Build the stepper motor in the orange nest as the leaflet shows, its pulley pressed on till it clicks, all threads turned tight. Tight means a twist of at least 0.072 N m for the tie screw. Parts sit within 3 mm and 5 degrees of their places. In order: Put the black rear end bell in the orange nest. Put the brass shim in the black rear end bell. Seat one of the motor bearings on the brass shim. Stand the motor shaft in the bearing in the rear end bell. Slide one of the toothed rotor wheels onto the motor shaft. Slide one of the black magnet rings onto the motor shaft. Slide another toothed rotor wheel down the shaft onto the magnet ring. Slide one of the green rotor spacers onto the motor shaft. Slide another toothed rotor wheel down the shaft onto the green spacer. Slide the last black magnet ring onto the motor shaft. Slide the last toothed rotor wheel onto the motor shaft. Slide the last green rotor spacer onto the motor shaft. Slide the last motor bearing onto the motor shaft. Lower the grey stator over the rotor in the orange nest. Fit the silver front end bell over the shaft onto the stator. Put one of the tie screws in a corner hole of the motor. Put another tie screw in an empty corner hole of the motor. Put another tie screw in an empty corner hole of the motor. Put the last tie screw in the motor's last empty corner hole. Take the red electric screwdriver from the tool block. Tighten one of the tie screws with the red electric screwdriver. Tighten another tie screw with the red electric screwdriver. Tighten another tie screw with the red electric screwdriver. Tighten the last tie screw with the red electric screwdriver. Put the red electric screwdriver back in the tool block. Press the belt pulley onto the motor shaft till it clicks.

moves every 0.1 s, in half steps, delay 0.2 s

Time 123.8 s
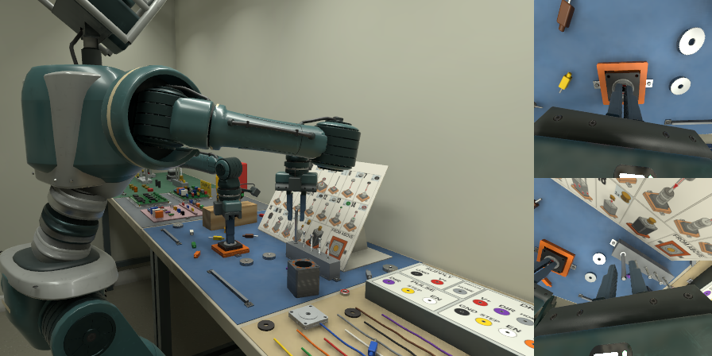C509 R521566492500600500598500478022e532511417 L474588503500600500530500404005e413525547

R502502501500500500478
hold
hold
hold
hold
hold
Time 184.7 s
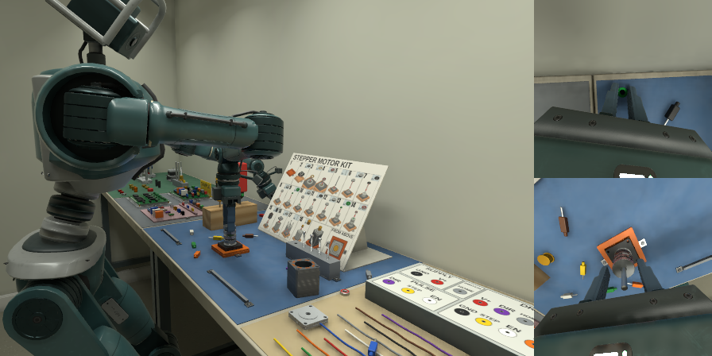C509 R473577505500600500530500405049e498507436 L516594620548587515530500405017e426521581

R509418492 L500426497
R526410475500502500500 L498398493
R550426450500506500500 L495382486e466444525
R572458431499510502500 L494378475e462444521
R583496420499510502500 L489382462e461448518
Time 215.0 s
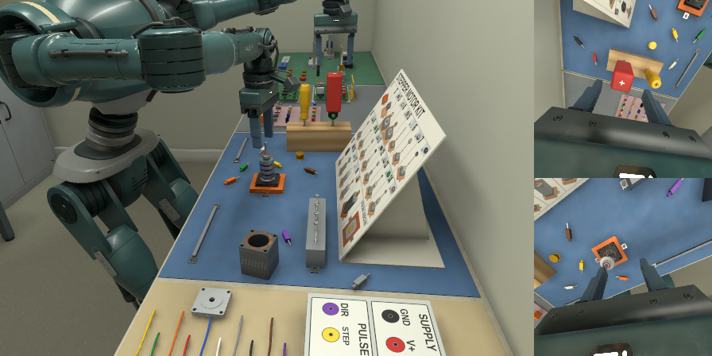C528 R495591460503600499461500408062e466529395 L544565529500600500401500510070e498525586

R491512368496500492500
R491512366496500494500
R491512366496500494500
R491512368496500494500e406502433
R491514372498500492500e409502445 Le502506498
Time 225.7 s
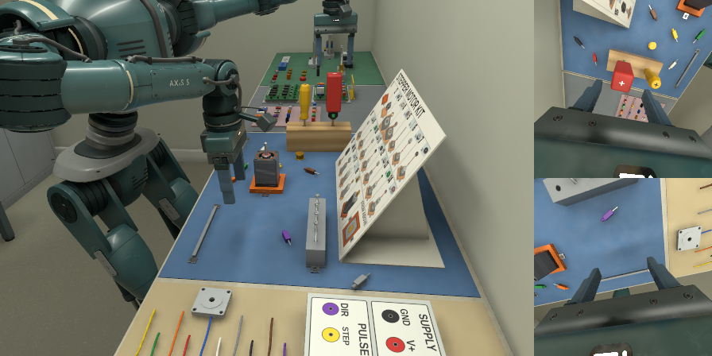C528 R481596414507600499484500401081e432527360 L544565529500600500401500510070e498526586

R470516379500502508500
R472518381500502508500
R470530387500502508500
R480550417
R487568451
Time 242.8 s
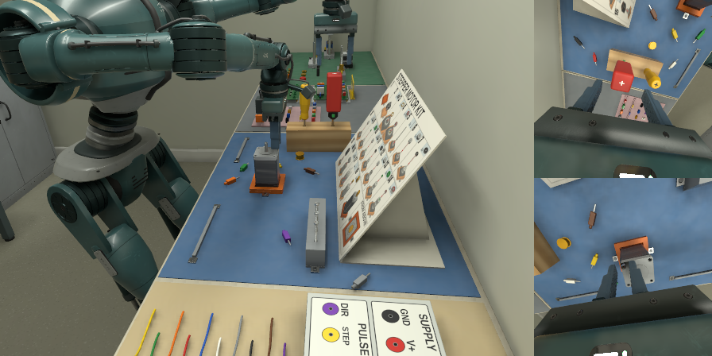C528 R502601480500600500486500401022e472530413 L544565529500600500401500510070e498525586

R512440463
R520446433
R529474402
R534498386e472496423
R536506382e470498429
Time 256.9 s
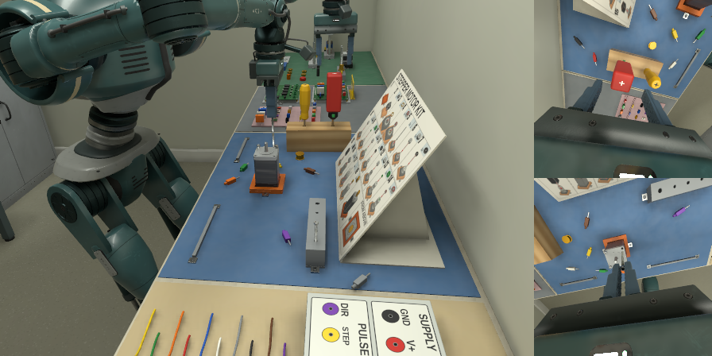C528 R501577468500600499487499401008e467513402 L544565529500600500401500510070e498525586

hold
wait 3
R500510500
R502522498
R500526500
R500522500
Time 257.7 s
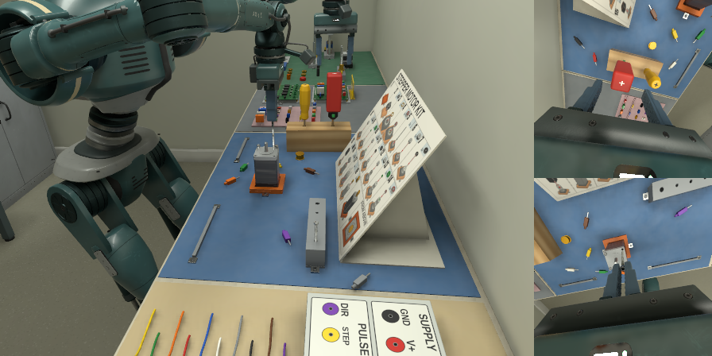C528 R501580468500600500487500401008e467513402 L544565529500600500401500510070e498526586

R500524500
R500532500
R500544502
R500552500
R500558500
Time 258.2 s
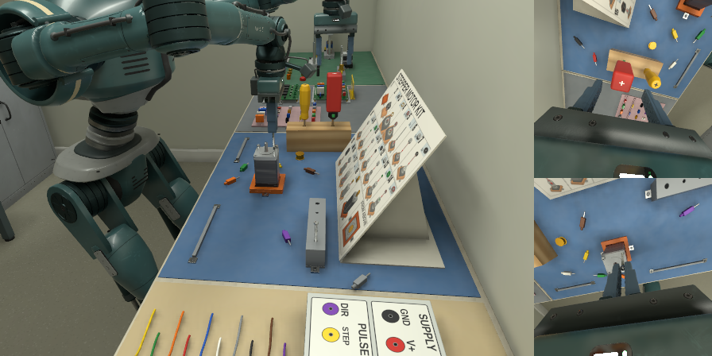C528 R501587468499600500487500401008e468517402 L544565529500600500401500510070e498526586

R500556500
R500542502e504518506
R500526500e502508504
R500512500
hold
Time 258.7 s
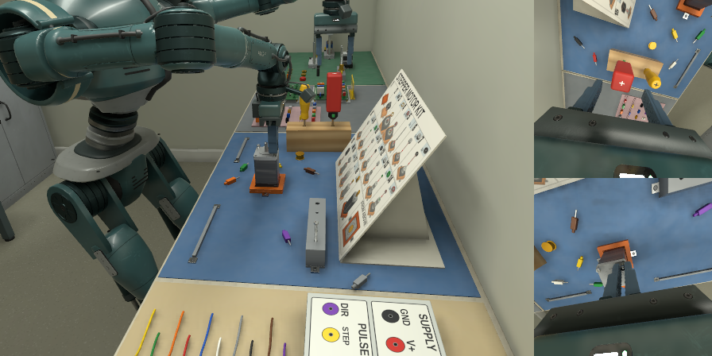C528 R501600469499600500487500401008e469524404 L544565529500600500401500510070e498525586

hold
R500498500500500500514
hold
hold
hold
R500498500
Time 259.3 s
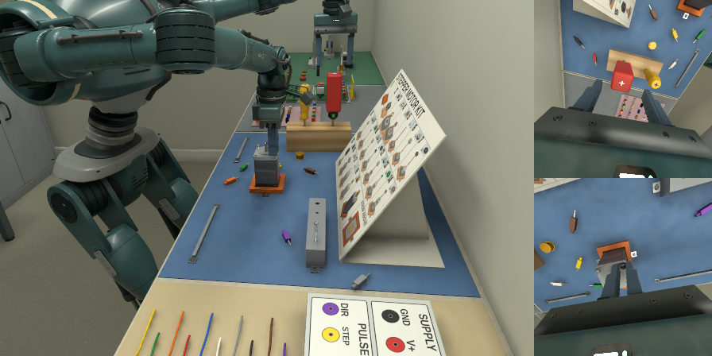C528 R501601469500600500486500401017e469525404 L544565529500600500401500510070e498526586

R500484498
R502468494
R509450472
R515442443
R525460409
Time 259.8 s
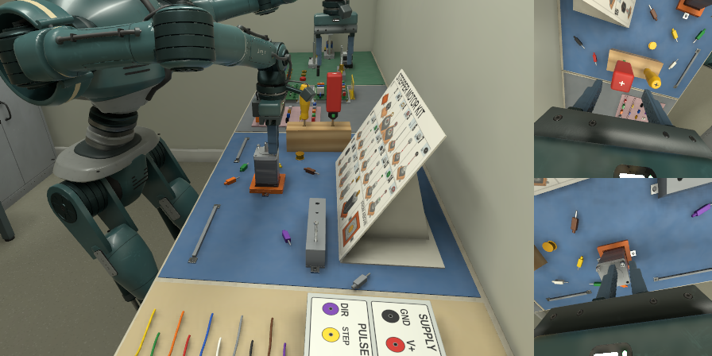C528 R501599468500600500486500401022e469523403 L544565529500600500401500510070e498526586

R530488386e464492430
R534504376e462500432
R534504376
R534506378
R534506376
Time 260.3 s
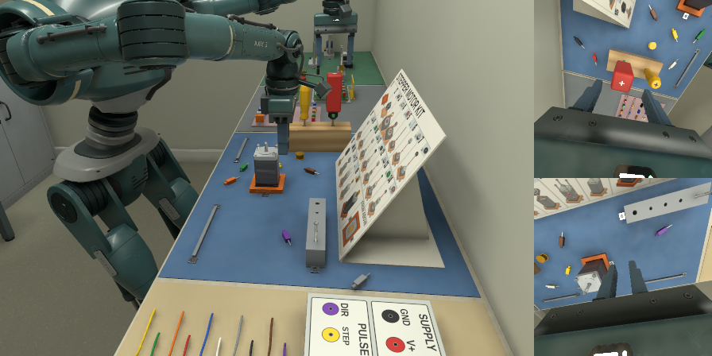C528 R507590445500600500487500401022e461519388 L544565529500600500401500510070e498525586

R534506376
R532506380e474508469
R527520398e485512481
R522534423500500500500
R512540457
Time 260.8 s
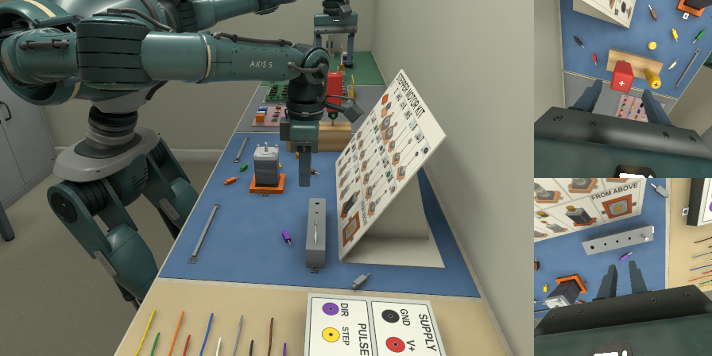C528 R516591413500600500487500401022e452522376 L544565529500600500401500510070e498525586

R505534484
R500518500
R500506502
hold
R500500500
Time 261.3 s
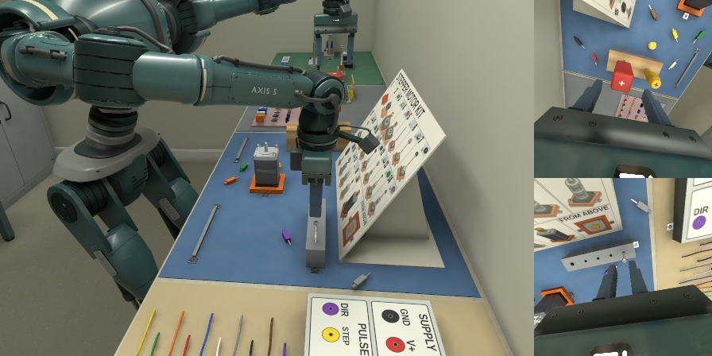C528 R519599402500600500487500401022e451527374 L544565529500600500401500510070e498525586

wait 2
R502516496
R504530494
R502536494
R500528498
R500514500
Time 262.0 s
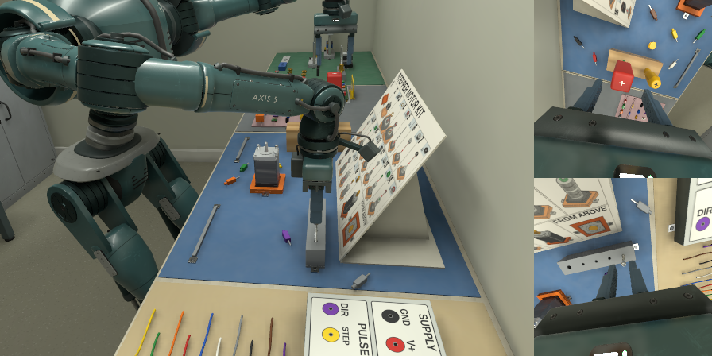C528 R520603401500600500486500401022e452529374 L544565529500600500401500510070e498525586

hold
R500500500
hold
R500500500500500500478
hold
hold
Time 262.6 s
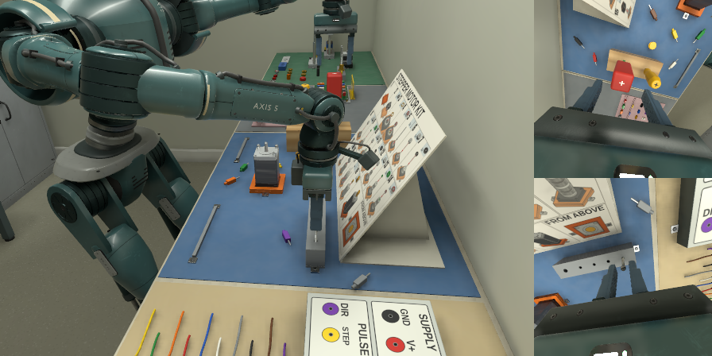C528 R520606401500600500486500401022e452531375 L544565529500600500401500510070e498525586

hold
hold
hold
R500498500
R500482500
R500462500
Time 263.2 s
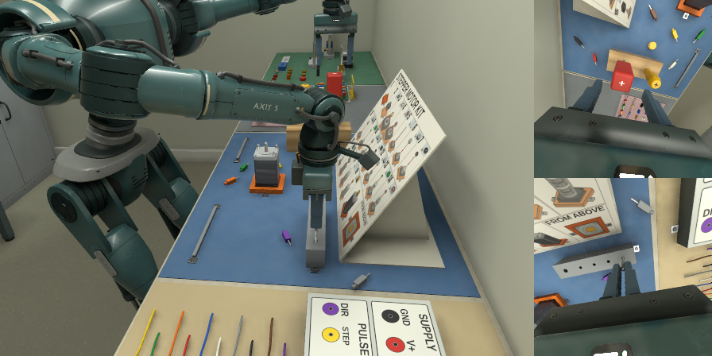C528 R520606401500600500486500401008e452531375 L544565529500600500401500510070e498525586

R500432500e498462498
R498414508e494452498
R486408537e496448502
R470420572
R457440600
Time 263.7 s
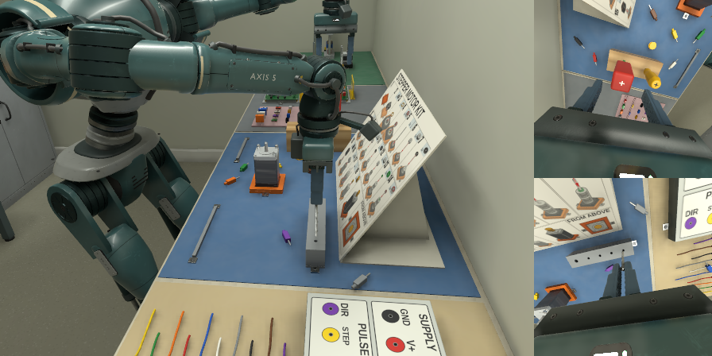C528 R520593401500600500487500401008e451524374 L544565529500600500401500510070e498525586

R450462615
R448474621e520474529
R446476623e524468539
R446474623
R448476623500500500500
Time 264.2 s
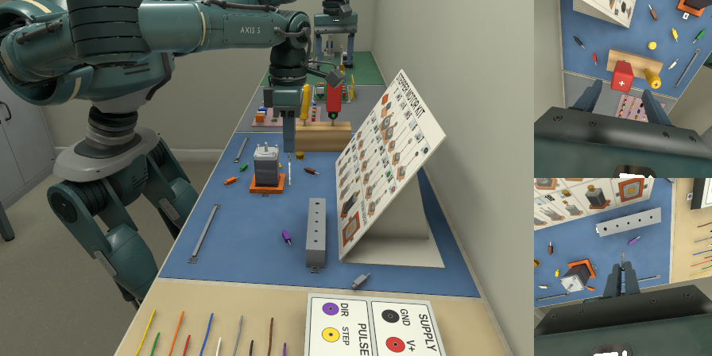C528 R507579430500600500487500401008e452515378 L544565529500600500401500510070e498525586

R448476623
R450478619
R455494604e530482567
R462512586
R479526551
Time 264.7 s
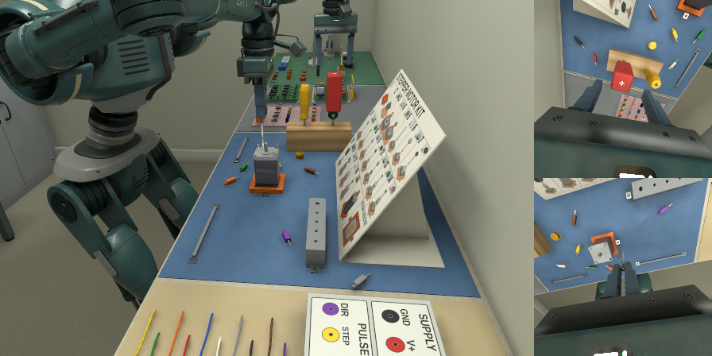C528 R493573461500600499487499401008e461508392 L544565529500600500401500510070e498525586

R491530519
R500522502
hold
R500500500
hold
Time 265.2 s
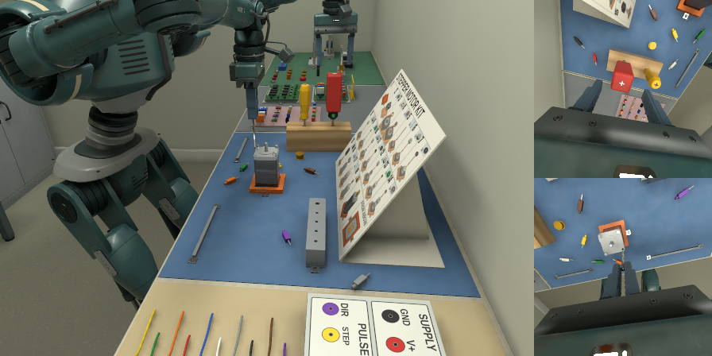C528 R489578470499600500487500401008e465509401 L544565529500600500401500510070e498525586

hold
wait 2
R500512500 L502514500500498500488
R498522500 L504530500
R498526500 L504546502
R500522500 L502556502
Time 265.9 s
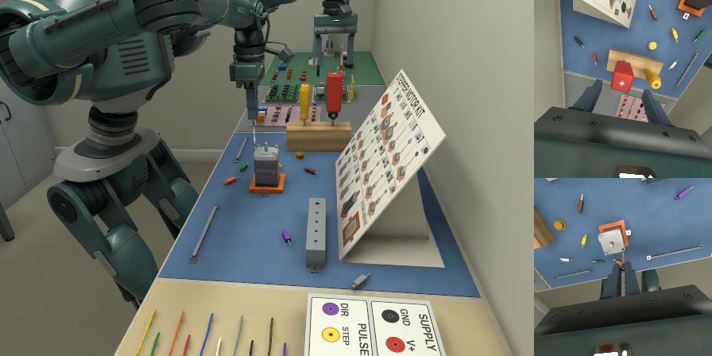C528 R489579470500600500487500401008e465509401 L544566529500600500400500510067e498526586

R500524500 L500560502
R500530500 L500560500
R500542500 L500558500
R500554500 L500552500
R500558500e508524508 L500540500
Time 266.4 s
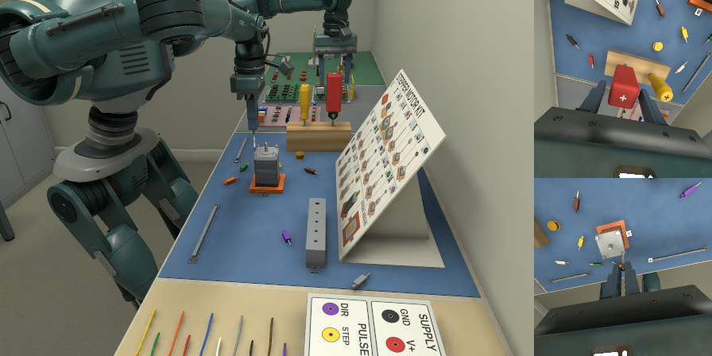C528 R489585470499600500487500401008e466513401 L545578529500600500400500509058e497530587

R500556500 L500526500
R500544500
R500528500 L500504500
R500512500
hold
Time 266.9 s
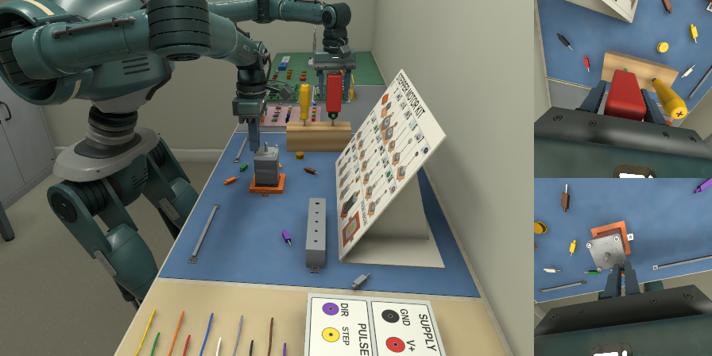C528 R490599470499600499487499401008e468519403 L544589529500600500400500509058e497532587

hold
R498500500500500500514 L500498500500500500460
L500498500500500500460
R500500500 L500500500500500500460
L500500500500500500460
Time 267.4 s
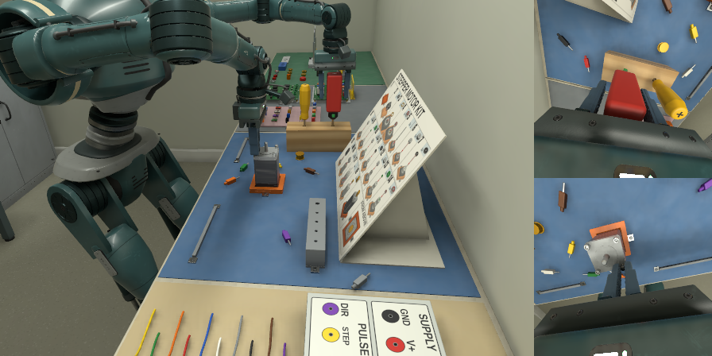C528 R490601470500600500487500401009e468520403 L544589529500600500400500509058e497532587

L500500500500500500490
L500500500500500500490
R500498500 L500498500500500500490
R500484500 L500484500
R498468496 L500462500
R489454473500504500500 L500432498
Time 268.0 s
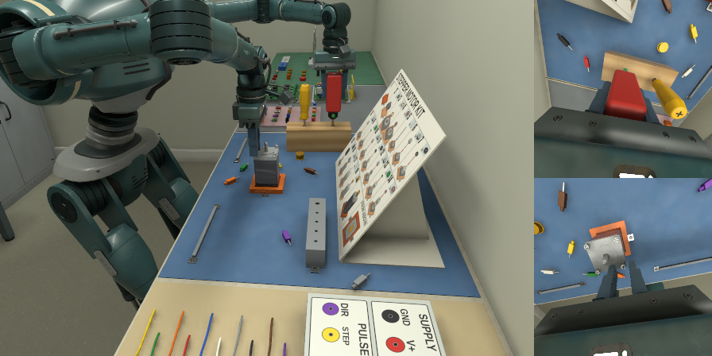C528 R489601470499600500487500401022e468520403 L544589529500600500400500509042e497532587

R477454443500510500500 L500410498
R465482414500516500500e456474420 L495396490
R455514398500518500500e445490407 L487396481500496500500
R450532390500520500500e437502405 L468422456500480500500e515470481
R450534388500520500500e429508408 L448450429500464500500e521474473
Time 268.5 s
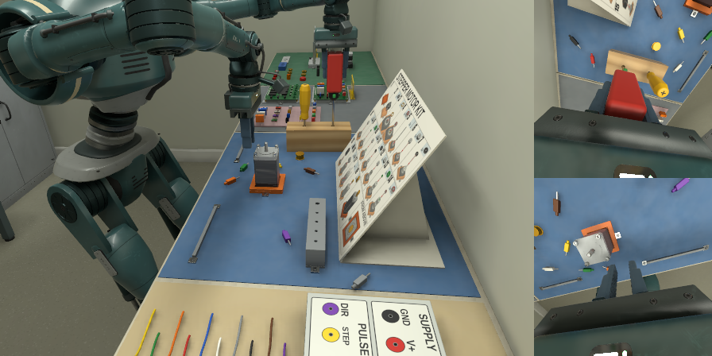C528 R486592463500600500482500402022e462514392 L544574529500600500400500509042e498528586

R452532392500518500500e425510416 L431470406500454500500e526478463
R457528404500516502500 L424478394498450502500e534478452
R468520428500512502500 L420482392498448502500
R479514453498508500500 L420486392498448502500
R491508478498504500500 L420484390498448500500
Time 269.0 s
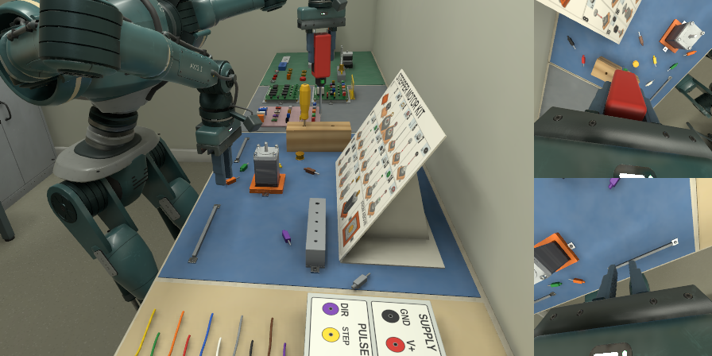C528 R473600432500600500464500407022e444516369 L531558510501600500402501479042e504521578

L420484390498448502500e533462410
L420484392498448502500
L424486396498450502500
L435502411500458500500
L452520432500468500500
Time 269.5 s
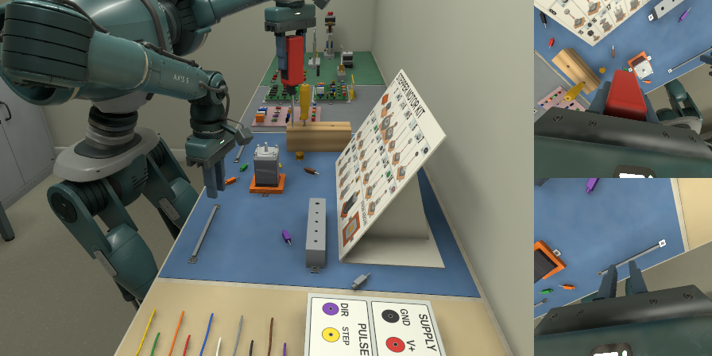C528 R471602426500600500461500408022e439517365 L510555483500600500422500438042e513513556

L474532463498482502500
L491530486
L500518498
L502506500
hold
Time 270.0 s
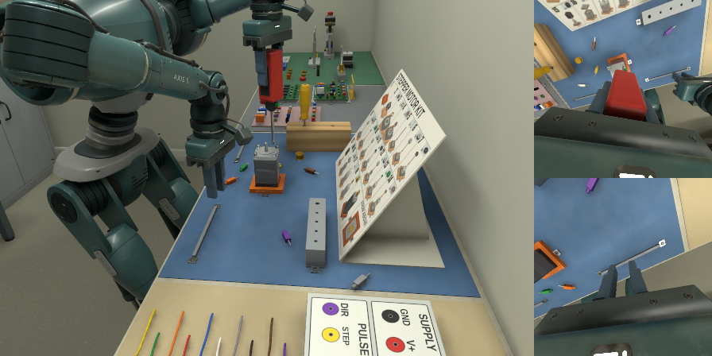C528 R471602426500600500461500408022e439517365 L499559468500600500438500421042e516512541

hold
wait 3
L502508504
L502518506
L502522504
L500518502
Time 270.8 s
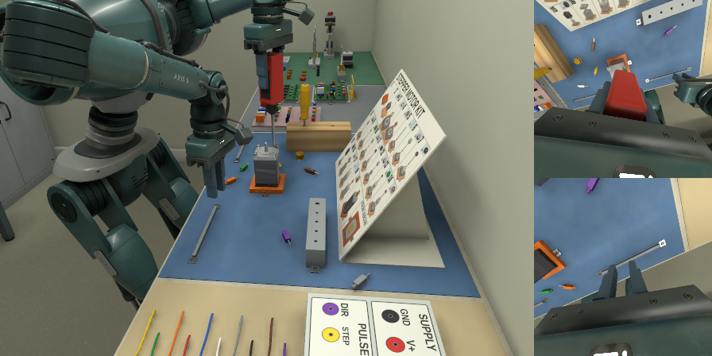C528 R471602426500600500461500408022e439517365 L500561468500600500438500421042e516513542

L500516500
L500516500
R500500500 L502518500e500500500
hold
hold
